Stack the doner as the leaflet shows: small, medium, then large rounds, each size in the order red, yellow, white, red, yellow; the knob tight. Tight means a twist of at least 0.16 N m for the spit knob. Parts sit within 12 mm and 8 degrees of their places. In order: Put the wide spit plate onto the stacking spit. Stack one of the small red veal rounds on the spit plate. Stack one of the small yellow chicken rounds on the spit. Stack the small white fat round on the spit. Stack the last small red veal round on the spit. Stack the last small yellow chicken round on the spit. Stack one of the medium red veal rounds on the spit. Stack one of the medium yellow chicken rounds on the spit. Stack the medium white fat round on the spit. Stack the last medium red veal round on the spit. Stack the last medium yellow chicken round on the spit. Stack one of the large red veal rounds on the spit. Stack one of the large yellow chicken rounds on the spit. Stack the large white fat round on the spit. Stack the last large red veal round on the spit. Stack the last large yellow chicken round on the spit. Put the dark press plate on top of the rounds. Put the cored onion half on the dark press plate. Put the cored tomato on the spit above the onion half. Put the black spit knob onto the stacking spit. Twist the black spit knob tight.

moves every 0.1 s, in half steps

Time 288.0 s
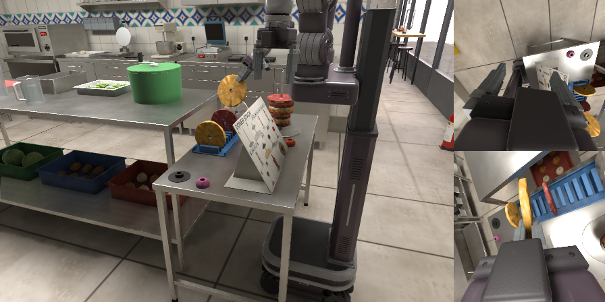C525 R514576628436577501547538580015e574467620 L531544458495600492425501566094e566449512

R579464583465520533500
R578458580465520533500
R583456576465520533500
R591454571463518532500
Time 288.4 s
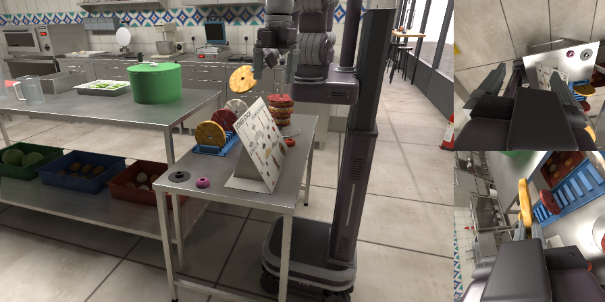C525 R532567644418557492543569558015e586467638 L532544458495600492425501566094e566449512

R599456564463518532500
R608462558465518533500
R614470550466518531500
R618480543466518531500
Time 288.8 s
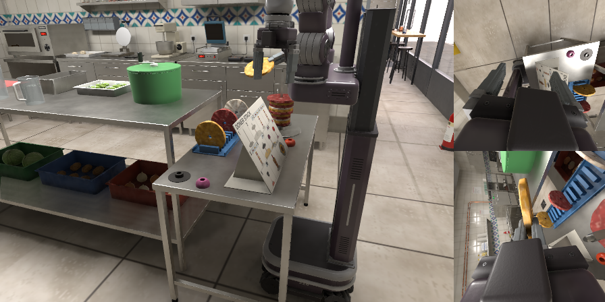C525 R556559656406534490529590531015e610472654 L532544458495600492425501566094e566449512

R619494534469518530500
R619510530470518529500
R600522523473514523500
R573532517478510517500
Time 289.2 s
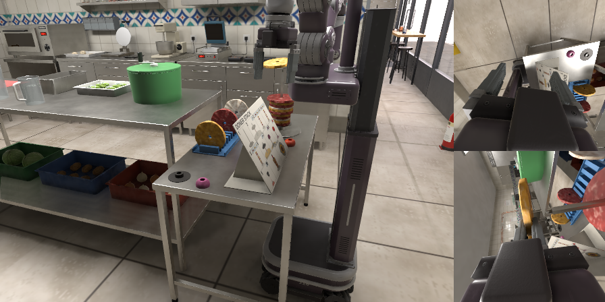C525 R582560662401511496511599506015e636485659 L532544458495600492425501566094e566449512

R540528511488506509500
R513514505496504502500
hold
R497500501502500501500
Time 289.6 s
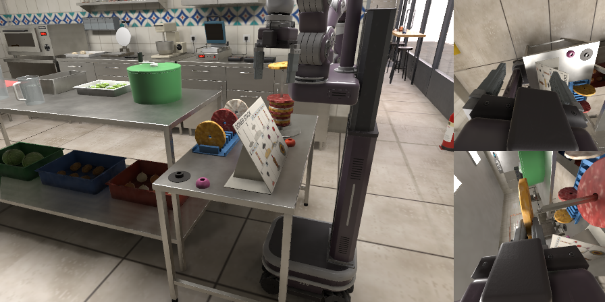C525 R587564663400507499507600500015e642491660 L532544458495600492425501566094e566449512

hold
hold
R499502502
R499508502501500503500
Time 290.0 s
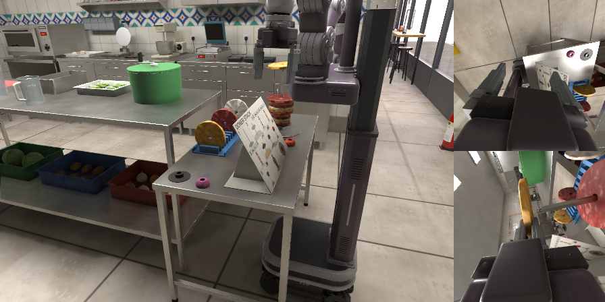C525 R587564664400507499507600500015e642492660 L532544458495600492425501566094e566449512

R500522500
R500538500
R500564500
R498590499
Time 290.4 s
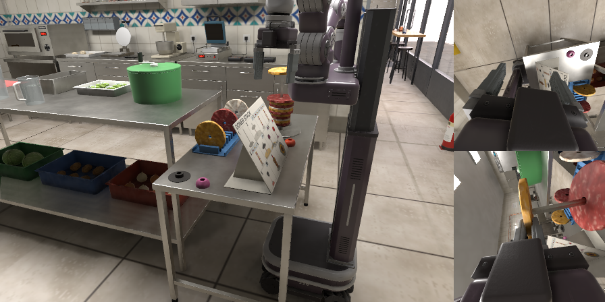C525 R587573664400506498506600500015e645502663 L532544458495600492425501566094e566449512

R498604499
R498610499
R497594498
R497568498498502499510
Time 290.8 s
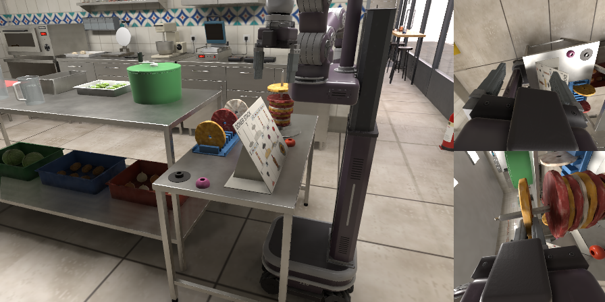C525 R587596664400506498506600500015e648525667 L532544458495600492425501566094e566449512

R498540499499502497506
R498516499
R498504499
hold
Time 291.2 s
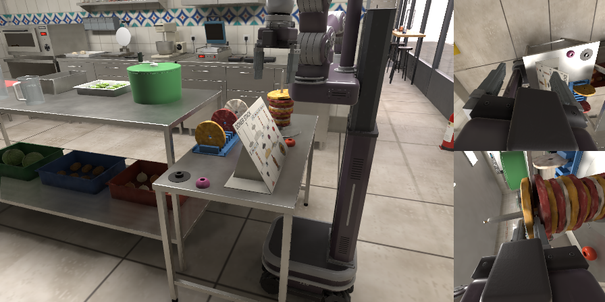C525 R587601664400507499507600500021e648530667 L532544458495600492425501566094e566449512

hold
hold
hold
R523496500
R549492503501498498500
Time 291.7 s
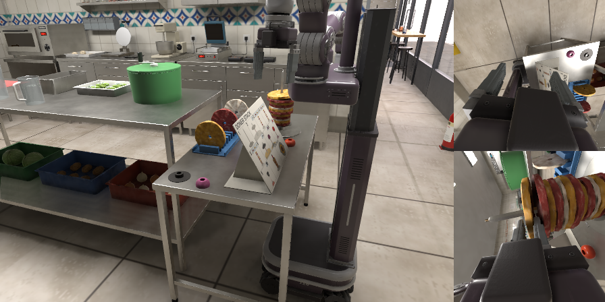C525 R591601664400507499507600500021e649529667 L532544458495600492425501566094e566449512

R554478518508490491500
R543464534516480480500
R502464548521474471500
R458468552525470466497
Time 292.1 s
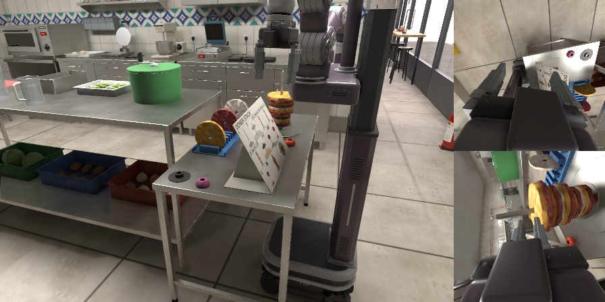C525 R596594672404525486523596515021e647516668 L532544458494600492425501566094e566449512

R429478551527468465500
R417488547527470465500
R408496544530472464500
R403502541533472466497
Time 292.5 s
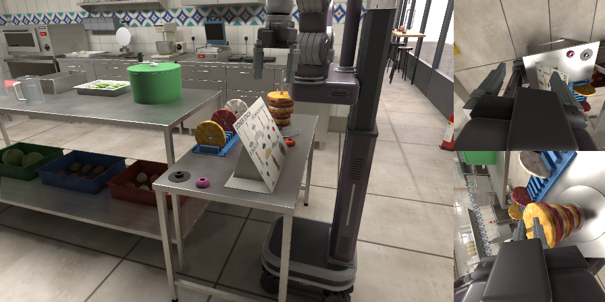C525 R577592682420553474541582541015e622499675 L532544458495600492425501566094e566449512

R395512534536472465500
R391522529537472464500
R389532524538474466500
R388538518541474468500
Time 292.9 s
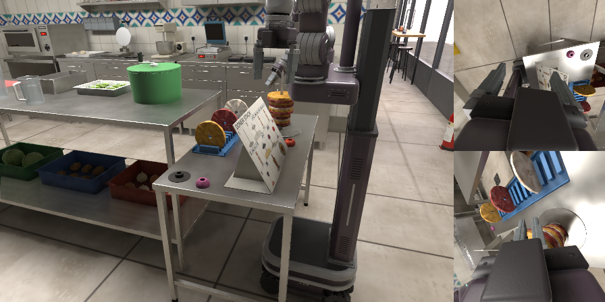C525 R553598688442578477546555570015e595491673 L532544458495600492425501566094e566449512

R385542512543474469500
R386544506545476470500
R389546500547478474500
R394544496547478479500
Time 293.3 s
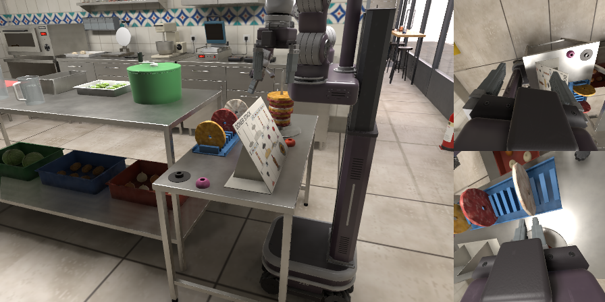C525 R528608689463593496539519590015e570493666 L532544458495600492425501566094e566449512

R416536493540482484500
R440524495529488489500
R469512498517494494500
hold
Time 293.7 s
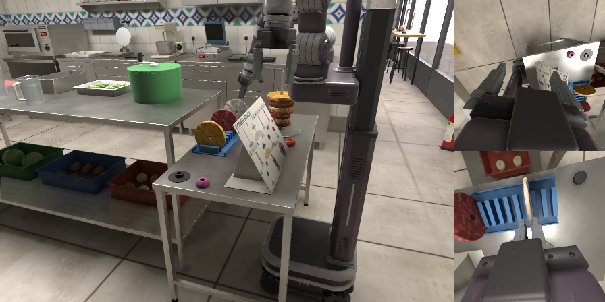C525 R517613688470595510533500595015e557497659 L531544458495600492425501566094e566449512

hold
hold
hold
hold
R503498499
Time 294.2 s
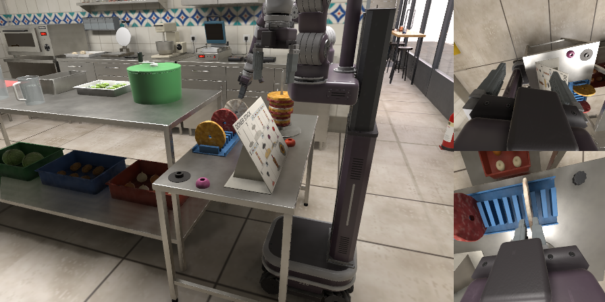C525 R517613689470595511533500595015e557497659 L531544458495600492425501566094e566449512

R505498499
hold
hold
hold
R497512501
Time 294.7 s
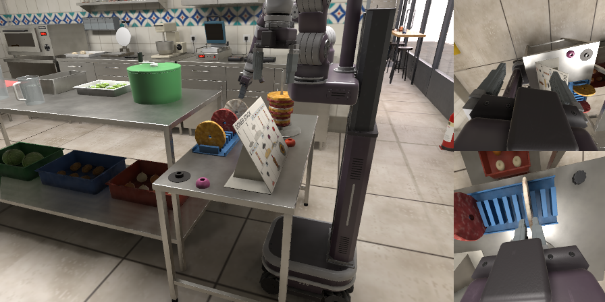C525 R517613689470595511533500595015e557497659 L532544458495600492425501566094e566449512

R494526503
R493532505
R491532504
R491526504
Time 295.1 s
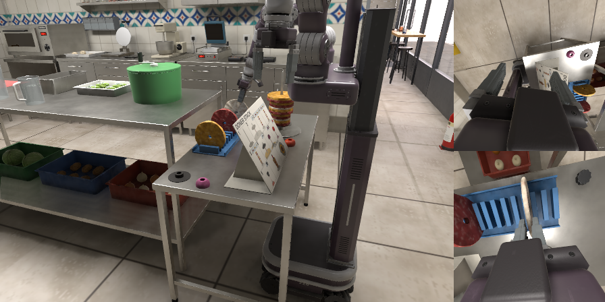C525 R515619689470595510533500595015e555504660 L531544458495600492425501566094e566449512

R494518503
R497510501
R500504500500500500486
hold
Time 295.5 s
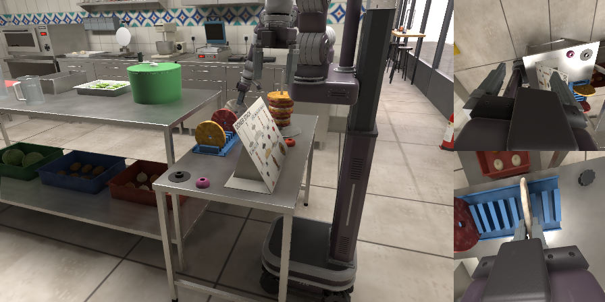C525 R514623690470595510533500595012e554507661 L531544458495600492425501566094e566449512

hold
hold
R502492501
R502458501
